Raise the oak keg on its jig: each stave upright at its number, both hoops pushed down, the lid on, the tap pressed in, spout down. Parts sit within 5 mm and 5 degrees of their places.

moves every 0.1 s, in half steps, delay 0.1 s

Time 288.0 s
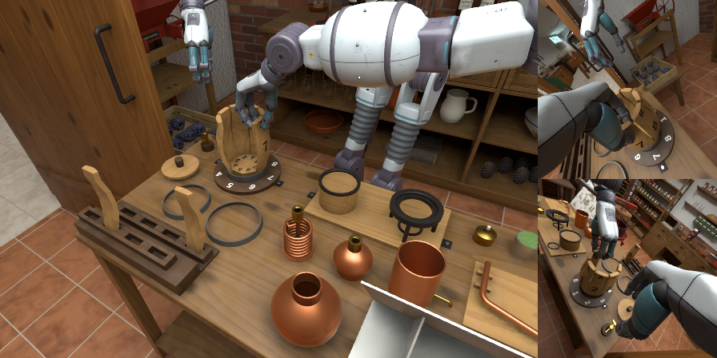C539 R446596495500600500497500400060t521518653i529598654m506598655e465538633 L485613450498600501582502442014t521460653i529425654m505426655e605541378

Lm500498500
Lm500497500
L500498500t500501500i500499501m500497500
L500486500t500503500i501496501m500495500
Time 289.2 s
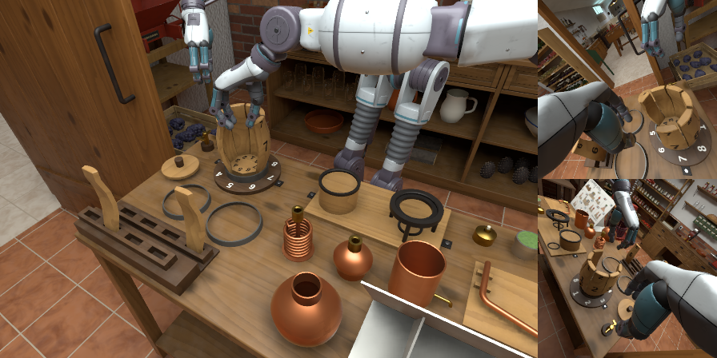C539 R446596495500600500497500400060t521518653i529598654m506598655e465539633 L474602430496600500599504487025t521464653i530419655m505419655e606538377

L442504400497428503500e468524515
L441506402497428503500e456528520
L440502399495428505500e447524524
L442504400495428503500e436522528
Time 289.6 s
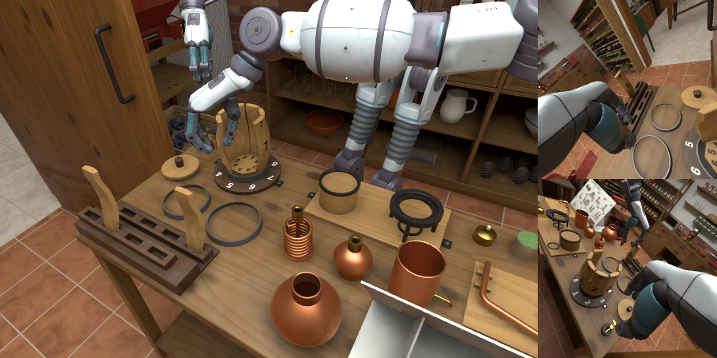C539 R446596495500600500497500400060t521518653i529598654m506598655e465539633 L462602409495600498593506537025t521464653i530419655m505419655e600542380

L441508402495430503500e427518532
L443506404495432503500e422514535
L448508414495438503500e423510537
L466518445498460501500
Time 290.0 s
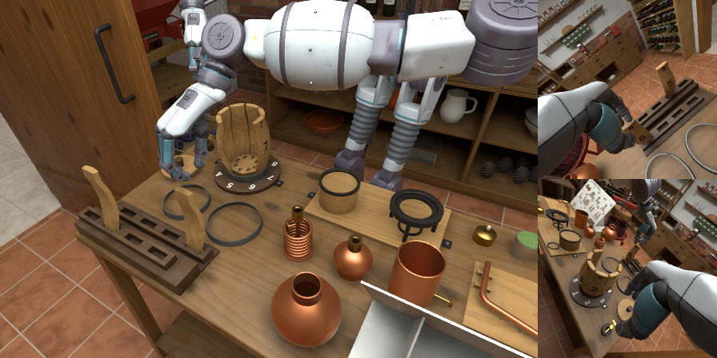C539 R446596495500600500497500400060t521518653i529598654m506598655e465538633 L450602388495600494564508576025t521464653i530419655m505419655e586546386

L484524474496482499500
L497520493496494499500
L500510498
L500502500
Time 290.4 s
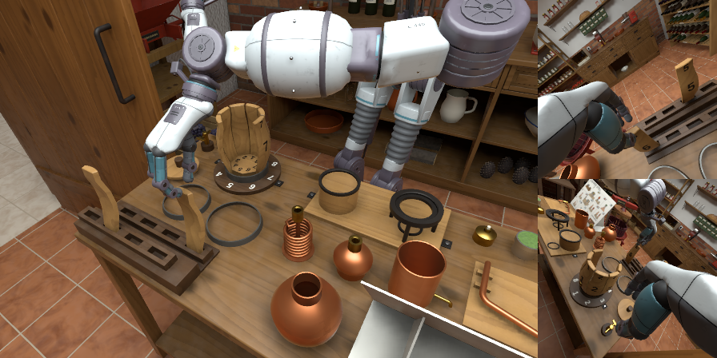C539 R446596495500600500497500400060t521518653i529598654m506598655e465539633 L447606383496600493553508584025t521464653i530419655m505419655e578548390

hold
hold
hold
hold
L500508500t500499500i500503499m500503499
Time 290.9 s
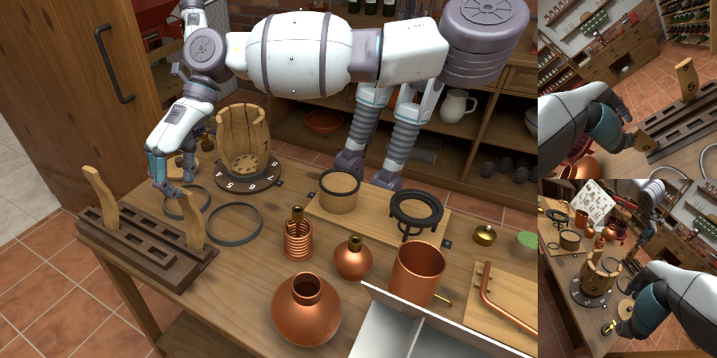C539 R446596495500600500497500400060t521518653i529598654m506598655e465538633 L447606383496600492553509584025t521464653i530419655m505419655e578548390

L500518500t500498499m500502499
L498530500t501493499i500505499m500503499
L497532497t500498500i500501500m500502500
L499530498t500497500i500501500
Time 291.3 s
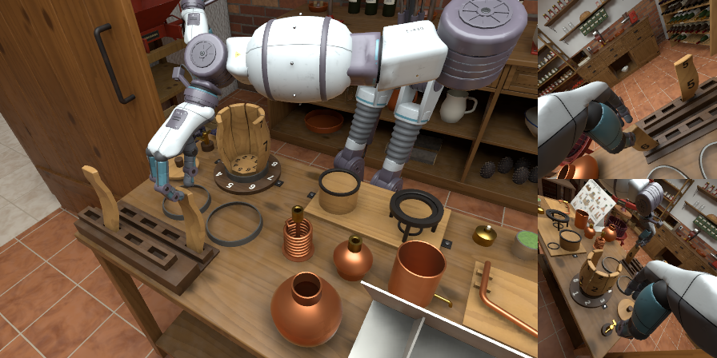C539 R446596495500600500497500400060t521518653i529598654m506598655e465538633 L447610383496600492553509584020t521462652i530423654m505421654e578549391

L500524498t500503501i500499501m500500501
Lt500499501i500503501m500503501
L500504498t500497500i500504500m500505500
Lt500495500i500506500m500506500
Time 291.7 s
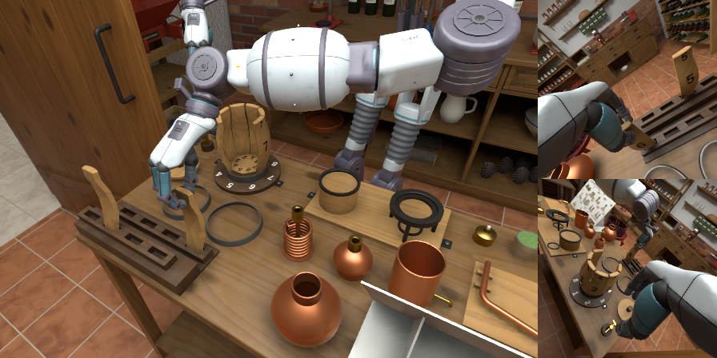C539 R446596495500600500497500400060t521518653i529598654m506598655e465538633 L446615383496600492553509584018t522461653i530423655m505423655e578552392

Lt500495500i500506500m500506500
Lt500498499i500502499m500501499
Lt501491497i499504498m501502498
L500502500t501485495i499508497m501503498
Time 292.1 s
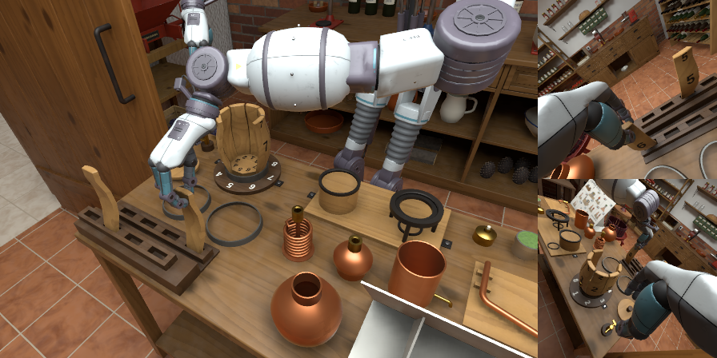C539 R446596495500600500497500400060t521518653i529598654m506598655e465538633 L446614382496600492553509584012t522460654i530428655m505428655e578552392

L500496500t501484495i499510497m500505498
L500484502t501484495i500511496m500506498e501488494
L501466504500502500500e505480489
L508450518500516500500e520474478
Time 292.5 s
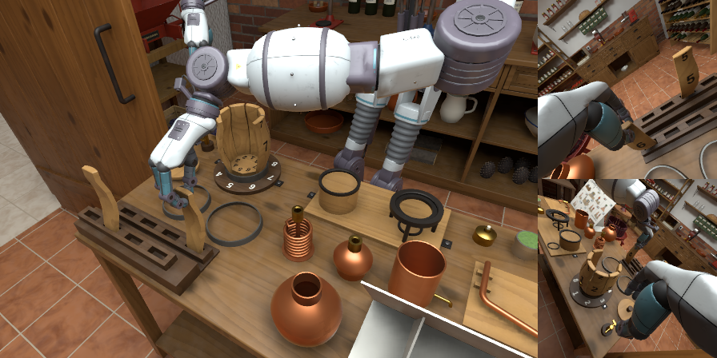C539 R446596495500600500497500400060t521518653i529598654m506598655e465539633 L446614383496600492553509584010t521458653i530428655m506427654e578551392

L519448533500534498500
L527464550500554498500
L529482558500566498500
L532500563501574496500e561480469
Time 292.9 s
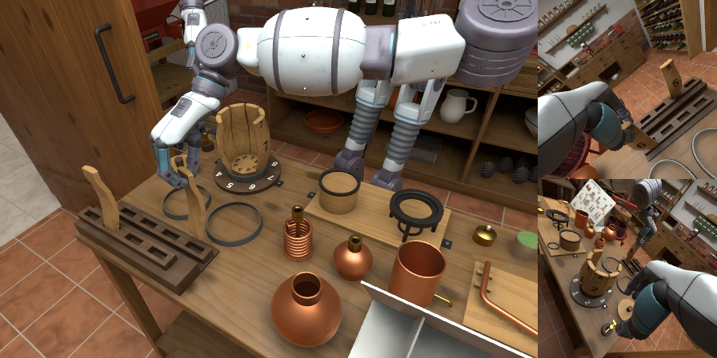C539 R446596495500600500497500400060t521518653i529598654m506598655e465538633 L449604389495600492570509571010t521458653i530429654m506428655e585546387

L532502563503576497500e554474472
L532500563503574497500e545470476
L532502565503574497500e534470479
L532500565503576497500e523468483
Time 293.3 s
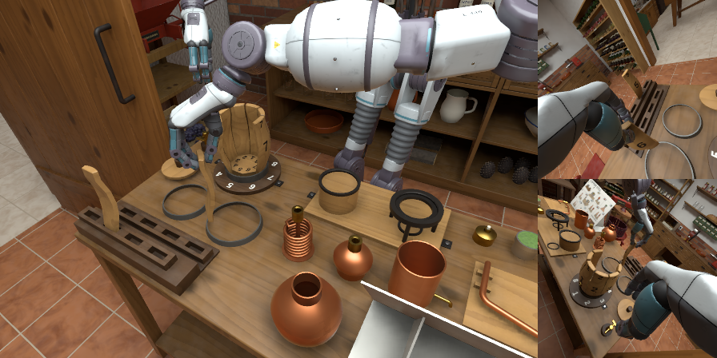C539 R446596495500600500497500400060t521518653i529598654m506598655e465538633 L456605402495600495596507526010t521458653i530429654m506428655e596542381

L530500563503576497500e513472487
L530498563502574499500e502476492
L530502565503574497500e492488498
L530500565501576496500
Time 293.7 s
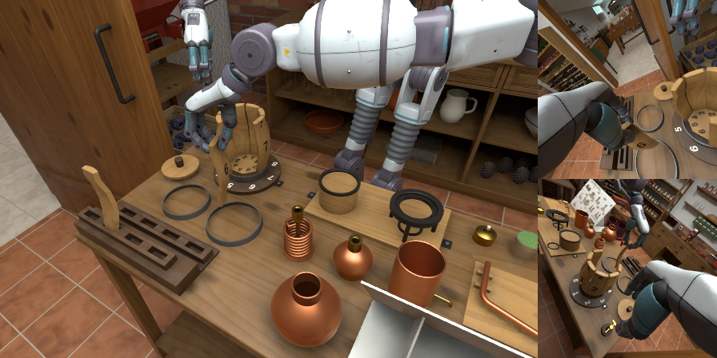C539 R446596495500600500497500400060t521518653i529598654m506598655e465538633 L463605415495600497596504473010t521458653i530429654m506428655e599536378

L530500565501576496500
L530500565503576497500
L529500567503574495500
L528500564501574494500e450510521
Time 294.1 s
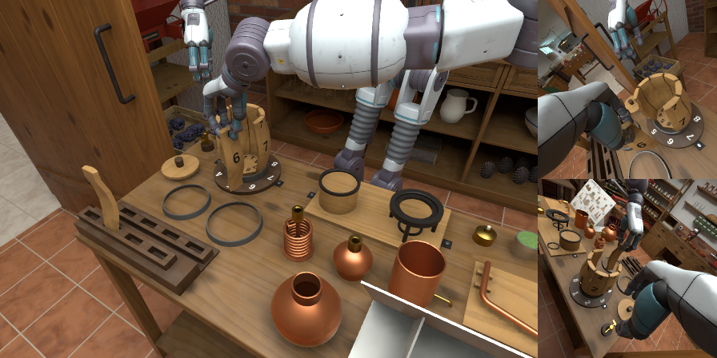C539 R446596495500600500497500400060t521518653i529598654m506598655e465539633 L469605428496600499569502428010t521458653i530429654m506428655e595537380

L527500560501568494500e445504522
L520500546501552496500
L513502532501534496500
L507502516500518498500
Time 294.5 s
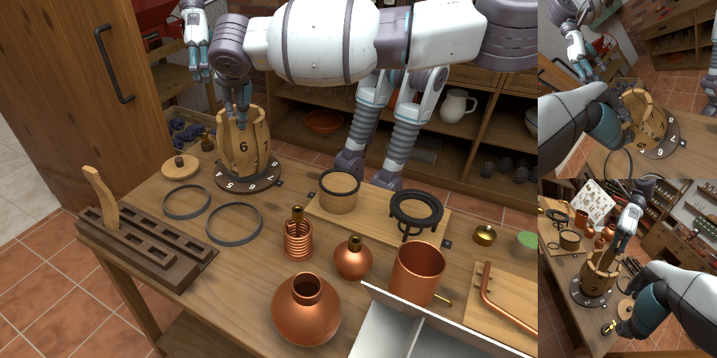C539 R446596495500600500497500400060t521518653i529598654m506598655e465538633 L475605440499600501530501405010t521458653i530429654m506428655e586539383

L503500507500508498500
hold
hold
hold
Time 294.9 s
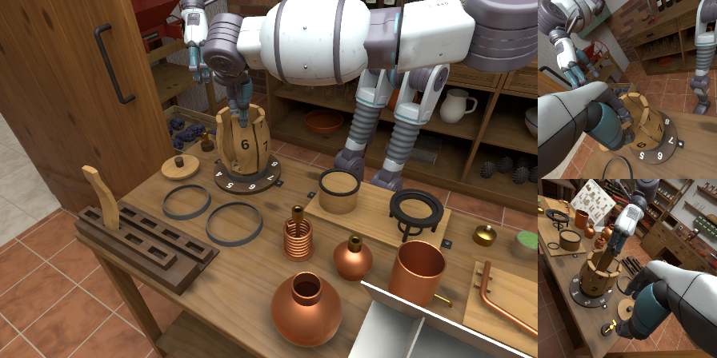C539 R446596495500600500497500400060t521518653i529598654m506598655e465538633 L475605442500600501522501402010t521458653i530429654m506428655e584539385

hold
hold
L503504505500500502500
L506508510
L505514512500500502500
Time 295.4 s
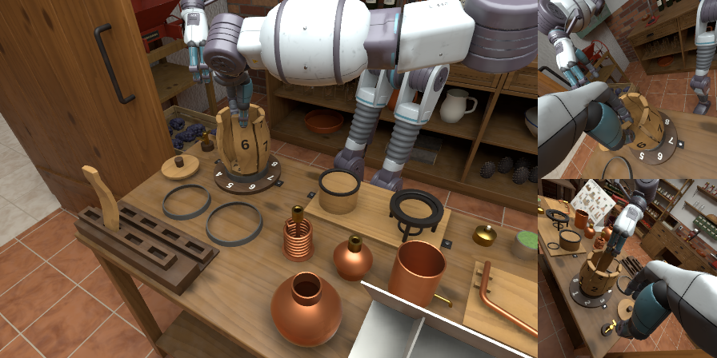C539 R446596495500600500497500400060t521518653i529598654m506598655e465538633 L476606443499600501522501402010t521458653i530429654m506428655e584540385

L503514507500500502500t503484495i499509497m500506497
L501514502
L500512500
L500506500
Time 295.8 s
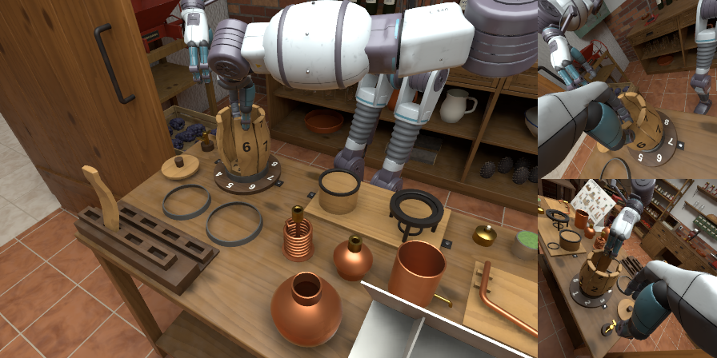C539 R446596495500600500497500400060t521518653i529598654m506598655e465538633 L476609444498600501522501402009t522458653i529428655m505428654e585541385

hold
hold
L500508498
L501516494502500500500
L501520494504500501500
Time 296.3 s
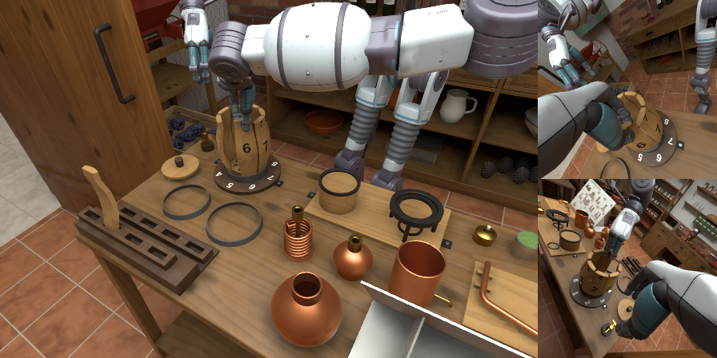C539 R446596495500600500497500400060t521518653i529598654m506598655e465538633 L476609444498600501522501402009t522458653i529428655m505428654e585542385

L501518494t501488496i500508497m501504498
L501512496t500496499i500503499m500501499
Lt500501500i500499500m499500500
L500500500m500499500
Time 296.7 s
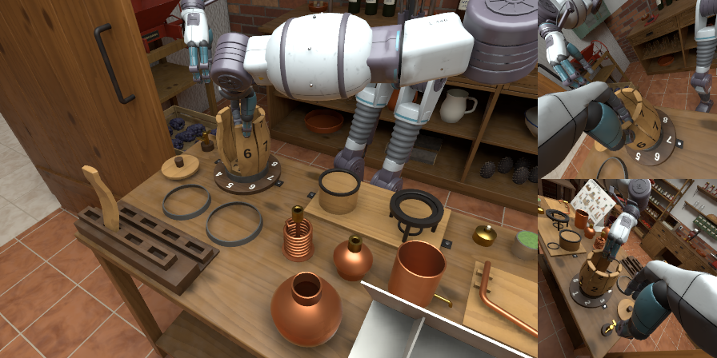C539 R446596495500600500497500400060t521518653i529598654m506598655e465538633 L477613443498600502522503402010t522458653i529428654m506427654e586545386

Li500499500m500499500
Lt501500500i500499500
Lt500503500i500497500m500497500
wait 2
Lt500499500i500498500m500498500
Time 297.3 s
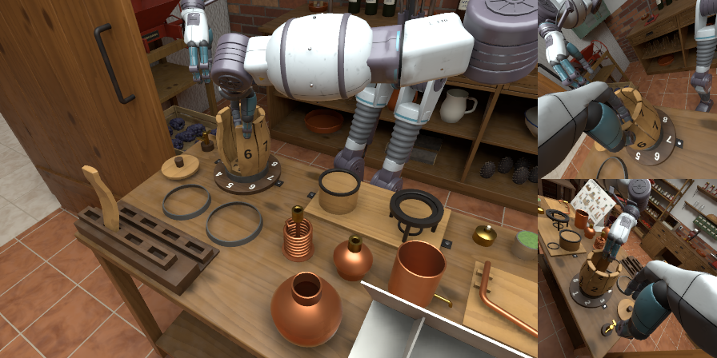C539 R446596495500600500497500400060t521518653i529598654m506598655e465538633 L477613443498600502522503402018t522462653i529424655m505424654e586545386

L500496500t500501500i500498500m500498500
L500484500t500502500i500496500m500496500e501488494
L496466499502498500500e500480492
L482444490502484500500t500502500e503470488
L462434477502468500500
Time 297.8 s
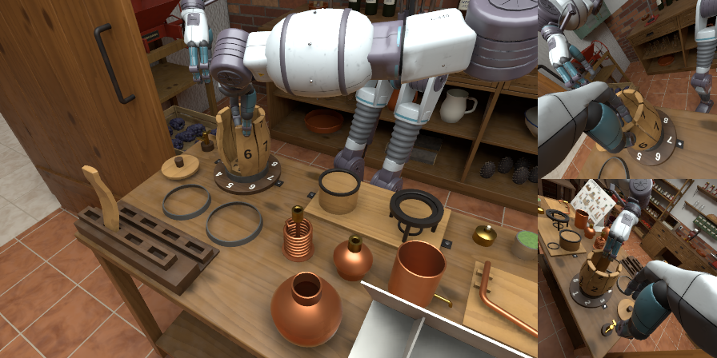C539 R446596495500600500497500400060t521518653i529598654m506598655e465539633 L476610443498600503522503403024t522464653i529420655m505420654e586542385

L437450462500448502500
L420480454501434502500
L412494448501426502500e490482498
L408494445501424504500e484474498
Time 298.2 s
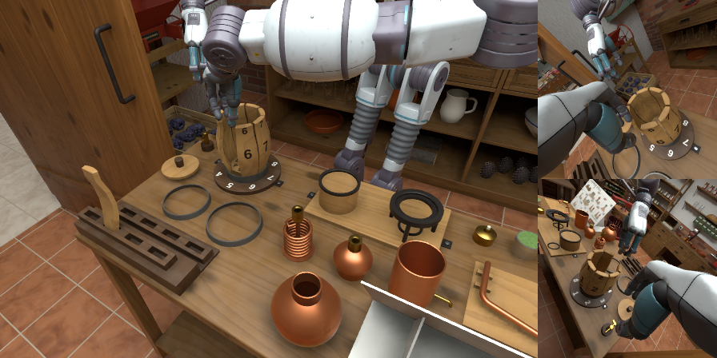C539 R447596495500600500497500400060t521518653i529598654m506598655e465538633 L465600436497600502553504415025t521465653i529419655m505419654e586538383

L408492447499424504500
L409496450499424504500
L410494448499424506500
L410492448499424506500
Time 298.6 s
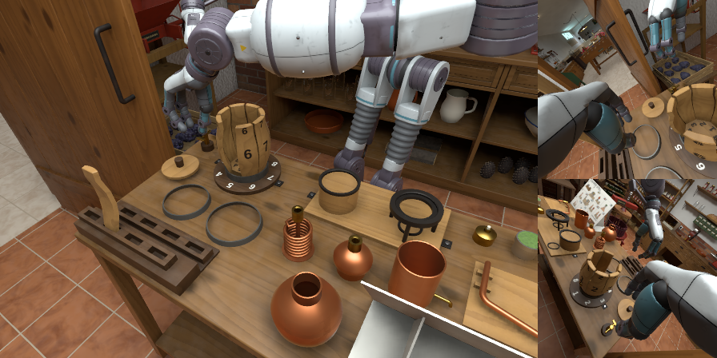C539 R446596495500600501497501400060t521518653i529598654m506598655e465538633 L446599425496600501589504455025t521465653i529419655m505419654e580532384

L410494448499424504500
L407494449499422504500
L407494449497422503500e420504551
L407494449497424503500e410500561
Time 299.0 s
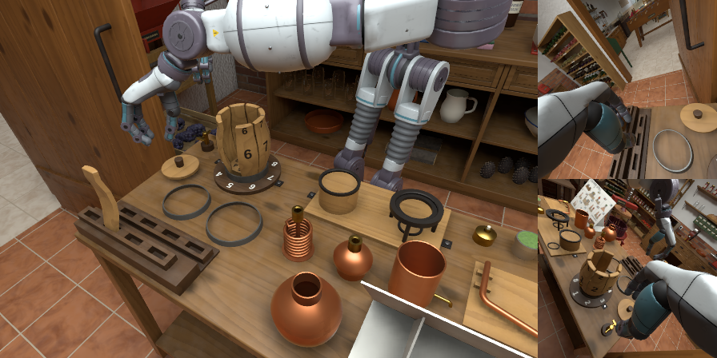C539 R446596495500600501497501400060t521518653i529598654m506598655e465538633 L427598414494600499600506508025t521465653i529419655m505419654e568532390

L407494449495424503500e400498577
L409496450495424503500e392496594
L418494454495432503500e394492602
L427496460495440503500e400488612
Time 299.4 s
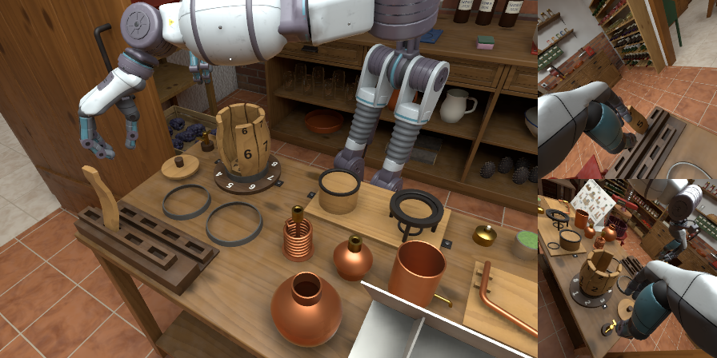C539 R446596495500600501497501400060t521518653i529598654m506598655e465539633 L409596403495600496581507558025t522465653i529419655m505419654e548531405

L442502468495450503500
L462512479496466501500
L478518487496482501500
L491514494496492501500
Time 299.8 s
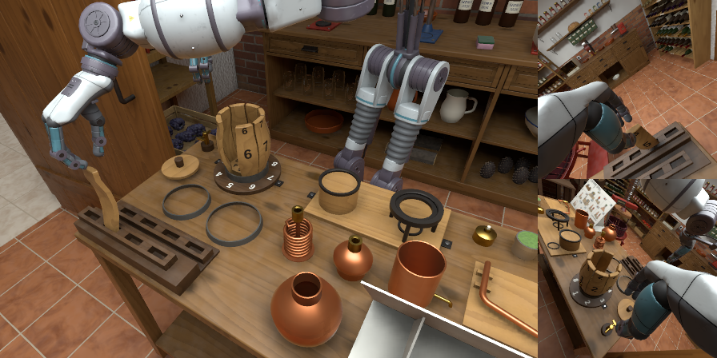C539 R446596495500600501497501400060t521518653i529598654m506598655e465538633 L396596396495600494556508582025t522465653i529419655m505419654e530529427

L497508495
L500502498
L500502500500500500500
hold
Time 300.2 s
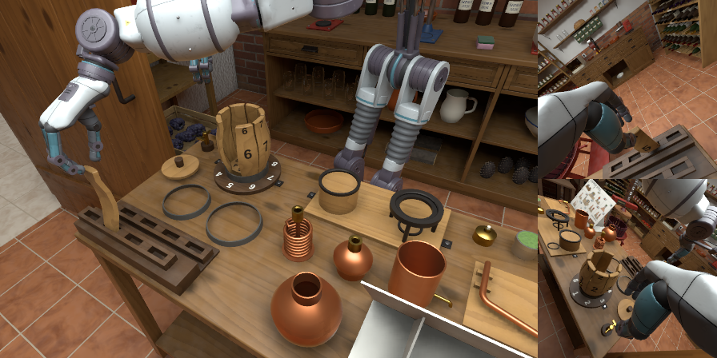C539 R446596495500600500497500400060t521518653i529598654m506598655e465538633 L395598395495600492553509584025t522465653i529419655m505419654e527529432

hold
hold
hold
L500508498t500499500i500502500m501501500
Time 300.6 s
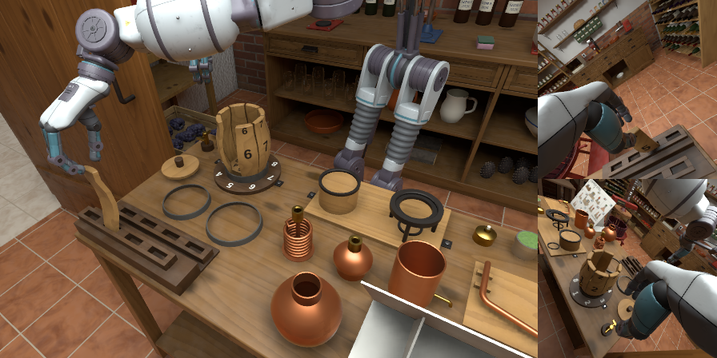C539 R446596495500600500497500400060t521518653i529598654m506598655e465538633 L395598395495600492553509584025t522465653i529419655m505419654e527530432

L500518498t500498500
L500530500t500493499i500504499m500502499
L498534500t500498500i500502500m500502500
L498530500t500496499i500504499m500502500
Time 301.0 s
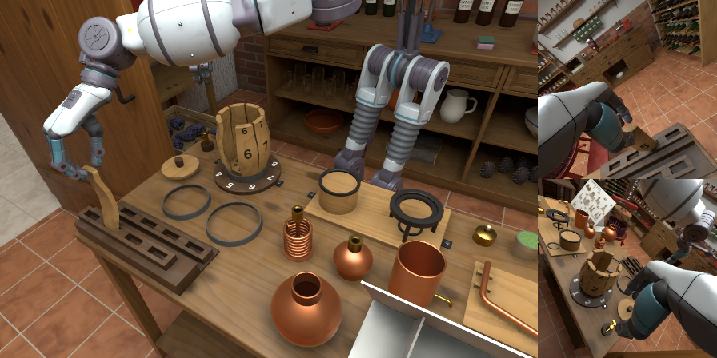C539 R446596495500600500497500400060t521518653i529598654m506598655e465538633 L395602395495600492553509584019t522461653i529422654m506421654e526531434

L499522498t500501500i501500500m500500501
Lt500498500i500503500m500503500
L500504500t500498501i500503501m500505500
Lm500505500
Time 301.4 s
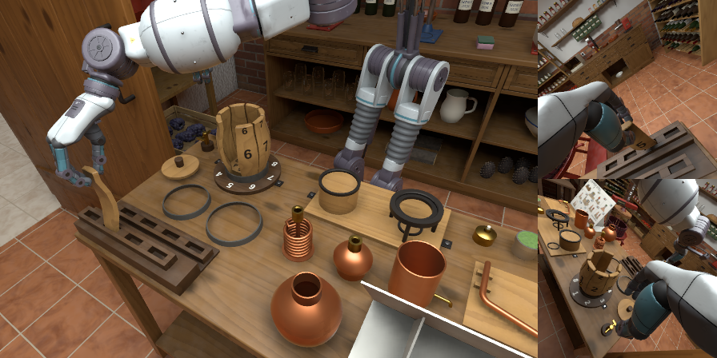C539 R446596495500600500497500400060t521518653i529598654m506598655e465538633 L395606394495600492553509584016t522460653i530425654m506423655e525533437

Lt500496500i500505500m500505500
Lt500501500i500500499m500505500
Lt500494498i500504498m500501499
Lt501487496i500508497m500502498
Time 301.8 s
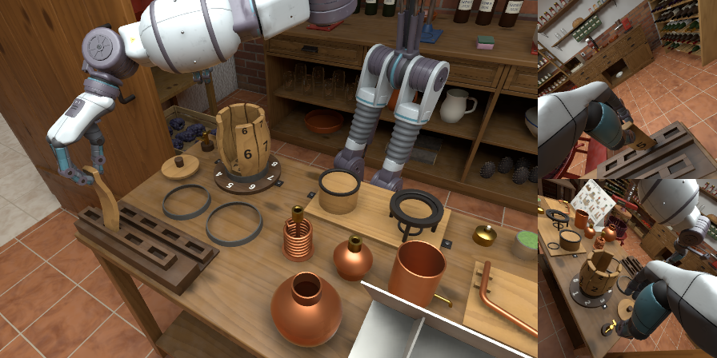C539 R446596495500600500497500400060t521518653i529598654m506598655e465538633 L395606395495600492553509584012t522460654i530427654m506428655e525533437

L500500500t501481494i500511497m500504497
L500486500t501483495
L503468503500502500500
L512452509500514500500
L525448516500528498500t502484495e556484404
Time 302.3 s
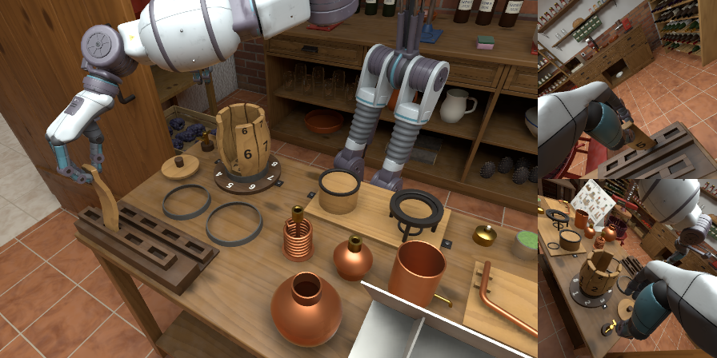C539 R446596495500600500497500400060t521518653i529598654m506598655e465539633 L395604395495600492554509584010t521458653i530428655m506427654e526532434

L540466524500546498500e575492390
L550488530502562499500e590504390
L557506536503572497500e594514399
L559510539503574497500e586514415
